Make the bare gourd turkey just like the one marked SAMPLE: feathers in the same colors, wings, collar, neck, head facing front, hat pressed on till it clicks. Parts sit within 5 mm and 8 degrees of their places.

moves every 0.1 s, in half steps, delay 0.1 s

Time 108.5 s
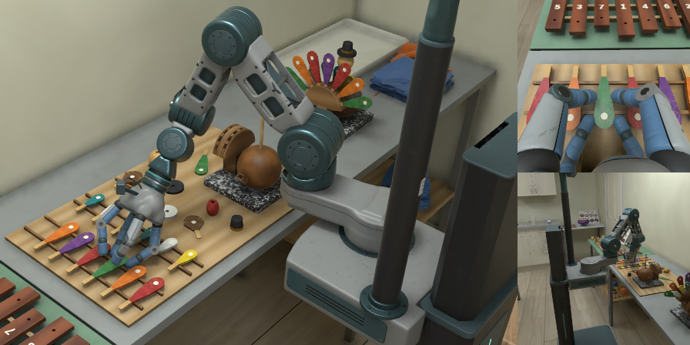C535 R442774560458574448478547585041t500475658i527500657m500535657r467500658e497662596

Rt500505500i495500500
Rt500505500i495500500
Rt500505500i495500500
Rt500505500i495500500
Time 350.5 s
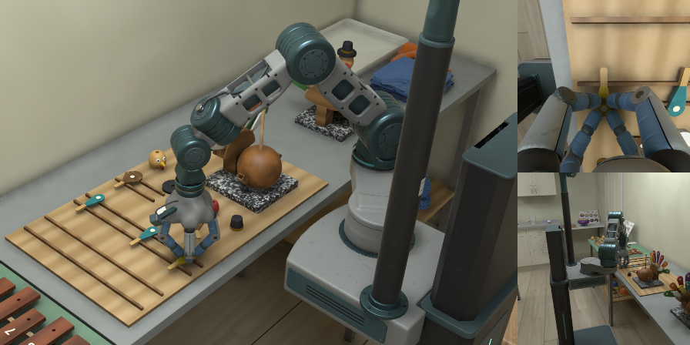C535 R479775568500600500489500599018t500481656i519500656m500518656r482500656e532665586

Rt500506498i491500497m500492497r508500497
Rt500507498i490500496m500491496r509500496
Rt500508497i489500495m500490495r510500495
Rt500509496i487500493m500489494r512500494
Ri486500493m500487494r513500494
R497496499501500497500t500510495i485500492m500486493r514500493
R494490496503500497500
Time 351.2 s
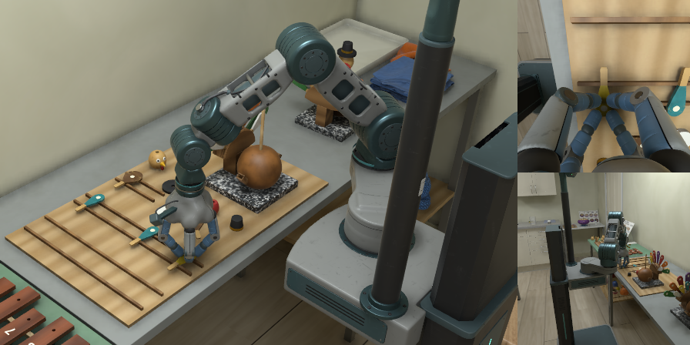C535 R479775568500600500489500599018t500482657i519500657m500518656r482500656e532665586

R486486486509502495500
R479488478514502491500
R478496474515502488500
R479504478513502489500
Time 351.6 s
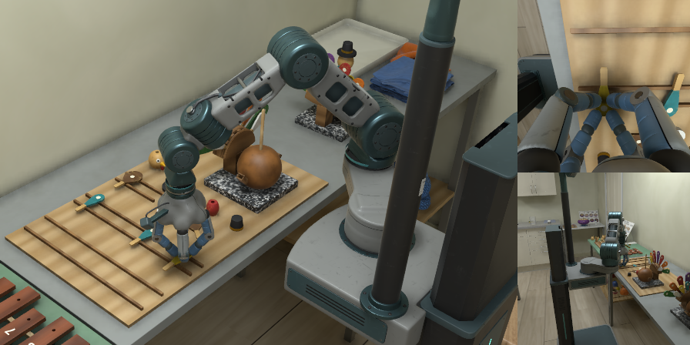C535 R475773565506599508490493599018t500482657i519500657m500518656r482500656e526667582

R488508485508500493500
R495510493
R499506498502500499500
hold
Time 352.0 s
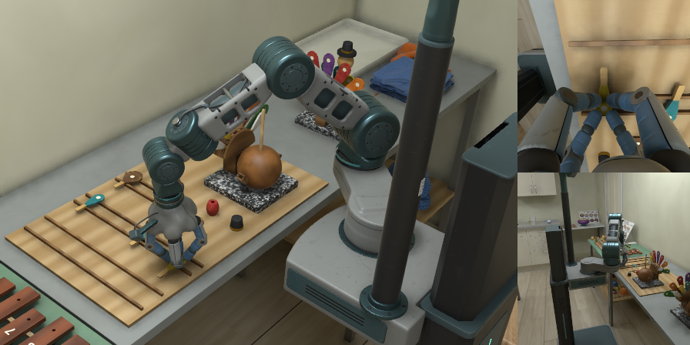C535 R474775563510599512490489599018t500482657i519500657m500518656r482500656e522669579

hold
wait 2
Rt500508496i487500493m500489494r511500494
R500500500500502500500t500494499i502500498m500503499r497500499
R500494500t500480500i519500500m500520501r480500501
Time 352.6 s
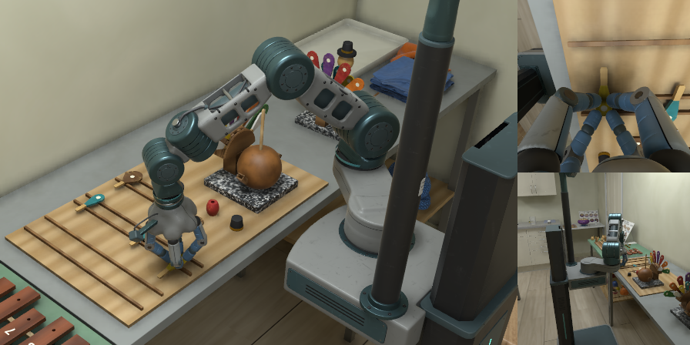C535 R474775563510599512491489599018t500481656i519500656m500518656r482500656e522669579

R500484500498500501500t500478501i525500501m500526502r474500502
R501470502495498504500t500480501i523500502r476500502
R501462502488498509500r487500501
R501462502477498519500r495500500e559474538
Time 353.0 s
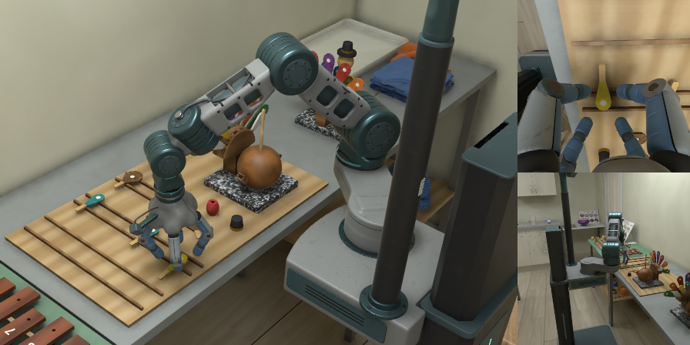C535 R474769563507599508490493599066t500458657i542500657m500542658r457500658e526666581

R501466502466498529500
R503474503457500535500
R501484502455500535500
R500496500455498535500
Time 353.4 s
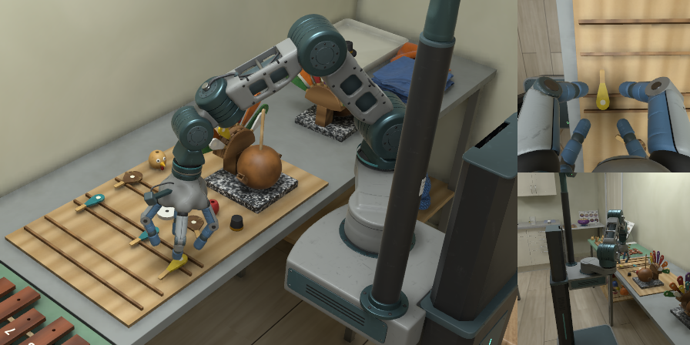C535 R473764562484597481489517598069t500456657i544500657m500544658r456500658e541660591

R500506500459498532500
R501520502470500524500
R501530502481500513500
R500522500
